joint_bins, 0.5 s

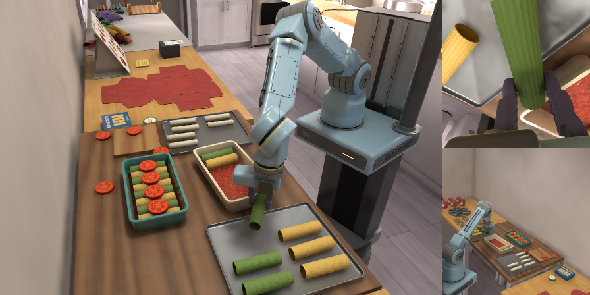R joints -4 52 29 78 -45 67 -19, 637 206 68, 0 0 -100, 62 -78 0, 28. Torso joints 555. Camera 1093 632 616, -51 -67 -54, -79 61 0

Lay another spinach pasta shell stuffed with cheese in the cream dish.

167 96 126 187 148 103 169 97 129
